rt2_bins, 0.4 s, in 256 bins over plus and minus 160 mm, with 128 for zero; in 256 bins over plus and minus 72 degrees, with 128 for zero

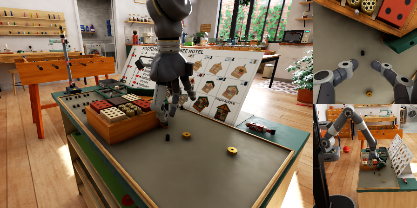R 535 -41 105, 5 2 -100, 97 22 6, 26, tips 0 -26 176, 30 120 161, 0 23 178, -30 125 157. Camera 186 -328 309, 67 65 -36, 69 -72 0

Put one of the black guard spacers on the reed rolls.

0 127 127 108 128 128 108 211 128 128 128 128 129 127 128 128 128 128 128 128
